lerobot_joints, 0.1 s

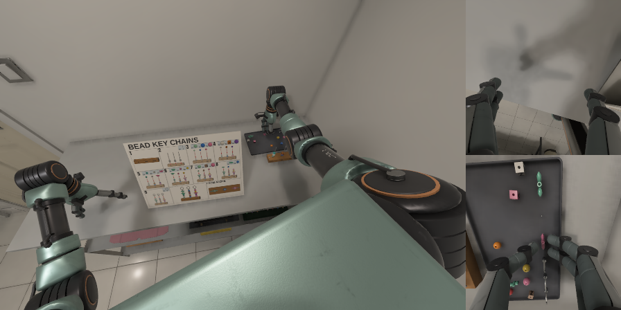R joints 48 25 38 16 -89 -5, 603 -485 841, 0 0 -100, 97 -25 0, 12, tips 0 -15 146, 12 14 147, -12 14 147. L joints 23 17 90 17 -113 90, 522 340 876, 0 0 -100, 0 -100 0, 126, tips 0 75 145, 12 -74 147, -12 -74 147. Torso joints 734. Base. Camera 120 -33 1486, 52 -26 -81, -44 -90 0
{"right_j1.pos": 48.0, "right_j2.pos": 24.9, "right_j3.pos": 38.2, "right_j4.pos": 16.4, "right_j5.pos": -89.0, "right_j6.pos": -5.1, "right_grip.pos": 10, "right_thumb_x.pos": 0.0, "right_thumb_y.pos": -15.2, "right_thumb_z.pos": 146.0, "right_index_x.pos": 11.5, "right_index_y.pos": 14.4, "right_index_z.pos": 147.2, "right_middle_x.pos": -11.5, "right_middle_y.pos": 14.4, "right_middle_z.pos": 146.9, "left_j1.pos": 23.1, "left_j2.pos": 17.0, "left_j3.pos": 90.1, "left_j4.pos": 17.0, "left_j5.pos": -113.2, "left_j6.pos": 90.0, "left_grip.pos": 100, "left_thumb_x.pos": 0.0, "left_thumb_y.pos": 75.1, "left_thumb_z.pos": 145.4, "left_index_x.pos": 11.5, "left_index_y.pos": -74.1, "left_index_z.pos": 146.5, "left_middle_x.pos": -11.5, "left_middle_y.pos": -74.1, "left_middle_z.pos": 146.5, "t1.pos": 734.2, "forward.pos": 0.0, "left.pos": 0.0, "turn_left.pos": 0.0}

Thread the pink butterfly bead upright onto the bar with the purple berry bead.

{"right_j1.pos": 48.7, "right_j2.pos": 24.4, "right_j3.pos": 34.6, "right_j4.pos": 15.9, "right_j5.pos": -86.0, "right_j6.pos": -5.8, "right_grip.pos": 10, "right_thumb_x.pos": 0.0, "right_thumb_y.pos": -15.3, "right_thumb_z.pos": 146.0, "right_index_x.pos": 11.5, "right_index_y.pos": 14.5, "right_index_z.pos": 147.1, "right_middle_x.pos": -11.5, "right_middle_y.pos": 13.5, "right_middle_z.pos": 147.0, "left_j1.pos": 23.1, "left_j2.pos": 17.0, "left_j3.pos": 90.1, "left_j4.pos": 17.0, "left_j5.pos": -113.2, "left_j6.pos": 90.0, "left_grip.pos": 100, "left_thumb_x.pos": 0.0, "left_thumb_y.pos": 75.2, "left_thumb_z.pos": 145.4, "left_index_x.pos": 11.5, "left_index_y.pos": -74.1, "left_index_z.pos": 146.5, "left_middle_x.pos": -11.5, "left_middle_y.pos": -74.1, "left_middle_z.pos": 146.5, "t1.pos": 734.2, "forward.pos": 0.0, "left.pos": 0.0, "turn_left.pos": 0.0}
